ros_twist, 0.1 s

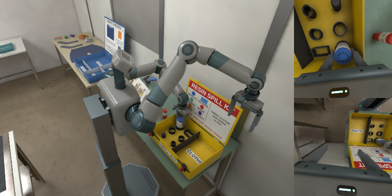R 543 -480 1344, 0 0 -100, 0 100 0, 128. L 526 -19 933, 0 0 -100, -11 99 0, 63. Base. Camera -215 -876 2094, 35 70 -63, 88 -48 -4

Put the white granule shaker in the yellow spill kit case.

right_twist: {linear: {x: -0.008, y: 0.002, z: 0.004}, angular: {x: 0.00, y: 0.00, z: 0.00}}
right_gripper: {position: 0.128}
left_twist: {linear: {x: -0.004, y: 0.001, z: 0.002}, angular: {x: 0.00, y: 0.00, z: 0.00}}
left_gripper: {position: 0.053}
cmd_vel: {linear: {x: 0.000, y: 0.000}, angular: {z: 0.00}}
